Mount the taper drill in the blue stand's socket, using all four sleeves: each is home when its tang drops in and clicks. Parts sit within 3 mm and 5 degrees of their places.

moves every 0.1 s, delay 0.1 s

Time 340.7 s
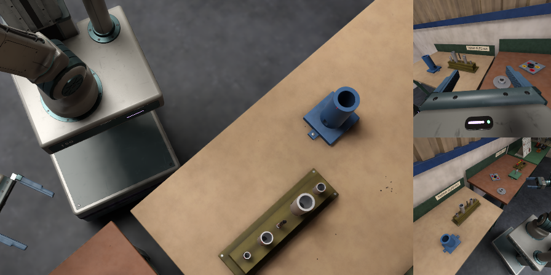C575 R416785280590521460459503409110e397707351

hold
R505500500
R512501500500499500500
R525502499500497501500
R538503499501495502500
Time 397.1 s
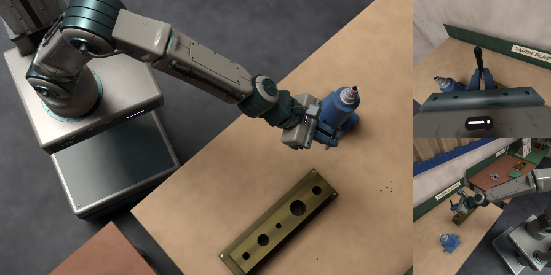C575 R578785329580555478474500404009e454712360

R525484547500481503500
R525487546500481503500
R524489543500482503500
R523493543500482504500
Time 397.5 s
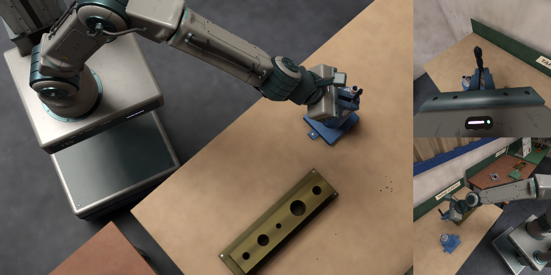C575 R588779348581559501501500400009e460714370

R521497540500482503500
R515502529500485501500
R510506519500488500500
R505507510
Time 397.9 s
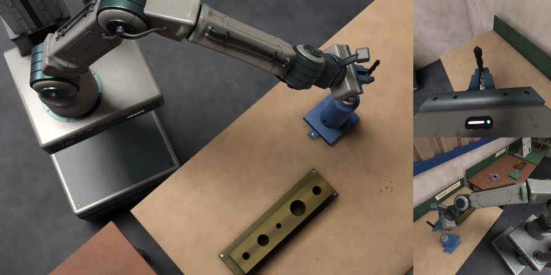C575 R596779363576562519524500403009e468719371

R502506503501498500500
hold
R499501499
hold
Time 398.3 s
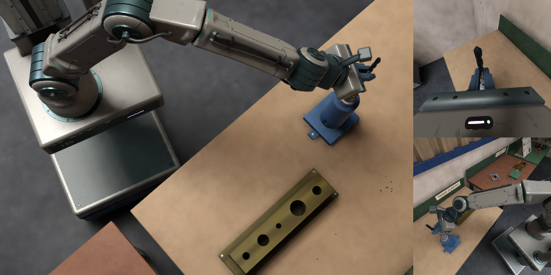C575 R597781365575562522528501404009e470720369

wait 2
R499503499500498500500
R499507499500497500500
R500511499
R500513501
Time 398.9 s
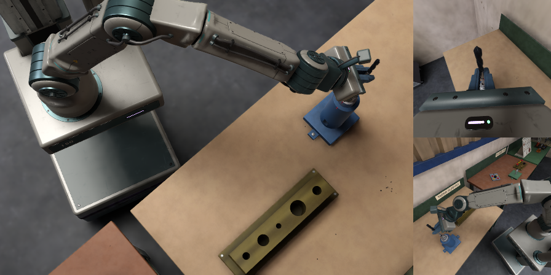C575 R597783364575562524530501405009e470721368

R499515501
R499517500
R500523500
R500528500
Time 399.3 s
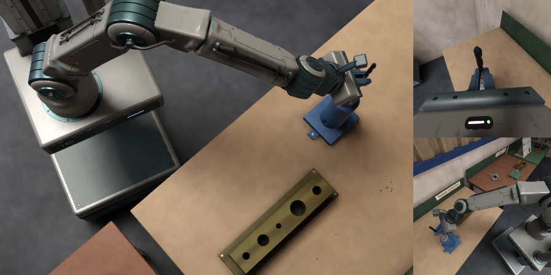C575 R597789365575562524530501405009e472722366

R500524500
R499516500
R499514500
R500516500499500502500
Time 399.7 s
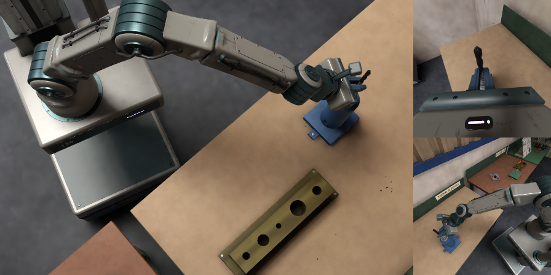C575 R597799365575562524530501405009e475724363

R500520500
R500524500499500504500
R500524499
hold
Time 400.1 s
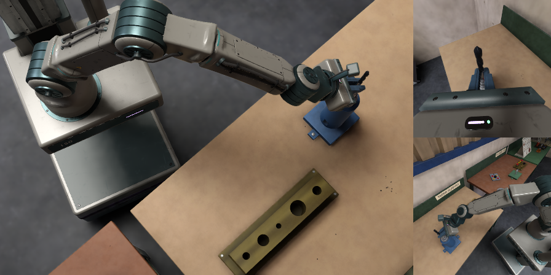C575 R597799365575561524530500405009e475725362

hold
R500513500499500503500
R500503500500500502500
R500497500500500501500
R500493500
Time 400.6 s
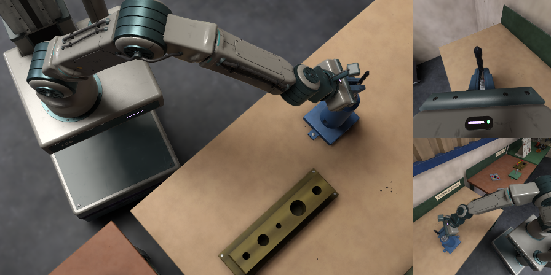C575 R597799365575561524530501405009e475725363

R500492499
hold
hold
R500492499499500500529
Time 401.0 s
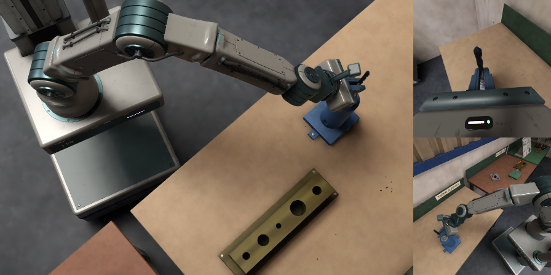C575 R597800365575562524530501405009e474725363

hold
hold
R499500500500500500500
R496501499
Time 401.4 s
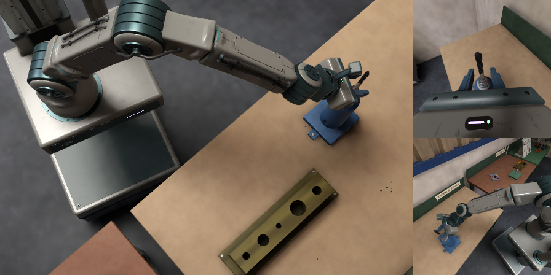C575 R597797365575562524530500405038e474724364

R490500497
R480498494
R470494491
R464490489
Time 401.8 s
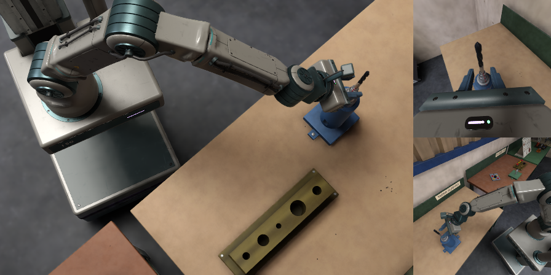C575 R591797363575562524530500405038e471722362

R466486489
R473487491
R480490494
R487493496
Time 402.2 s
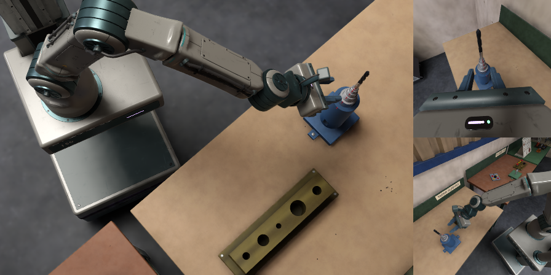C575 R578792359575562524530500405038e459714361

R493496498
R497498499
hold
hold
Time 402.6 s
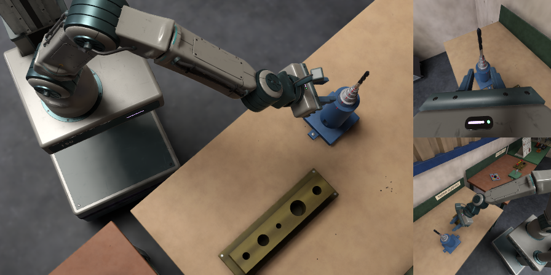C575 R575790358575562524530500405038e455713361

hold
R499500500
hold
hold
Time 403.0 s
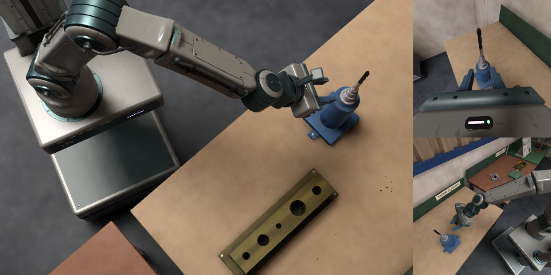C575 R575790358575562524530500405038e455713361

hold
hold
hold
hold
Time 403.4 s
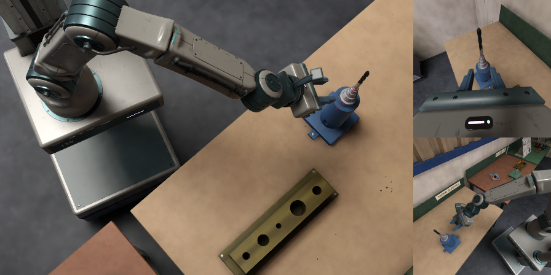C575 R575790358575562524530500405038e455713361

done
